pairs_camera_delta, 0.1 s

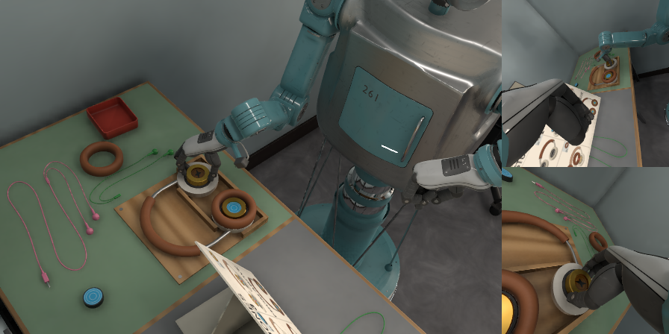R -127 12 1200, -11 64 76, -98 -20 3, 47, tips 21 16 124, 21 79 125, 3 76 125. L 289 66 859, -10 65 75, 99 17 -1, 0, tips 21 -44 80, 18 -45 123, 6 -44 75. Base. Camera 969, 10 -65 -75

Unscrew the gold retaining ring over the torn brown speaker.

R: position x=+0 y=+0 z=-1 rotation rx=+1.5 ry=-10.4 rz=-12.8 grip=-15 thumb thumb_x=-5 thumb_y=+35 thumb_z=-10 index index_x=+0 index_y=-23 index_z=-5 middle middle_x=+1 middle_y=-13 middle_z=-4 | L: position x=+0 y=+0 z=+0 thumb thumb_x=+0 thumb_y=-1 thumb_z=+1 index index_x=-1 index_y=-2 index_z=+0 middle middle_x=+0 middle_y=+0 middle_z=+0 | base forward=+0 left=+0 turn_left=+0.0
